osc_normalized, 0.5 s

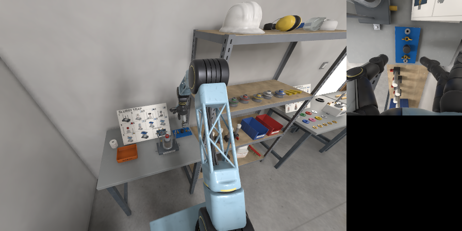R 780 -116 968, 1 0 -100, 100 0 1, 75, tips 0 -50 176, 30 122 160, 0 48 178, -30 124 157. Camera 23 179 1656, 76 -22 -61, -28 -96 0

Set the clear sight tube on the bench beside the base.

[-0.345, 0.497, 0.318, 0.000, 0.000, 0.000, -0.52, 0.000, -0.097, 0.001, 0.000, 0.010, -0.010, 0.000, 0.099, 0.001, 0.000, 0.007, -0.008]
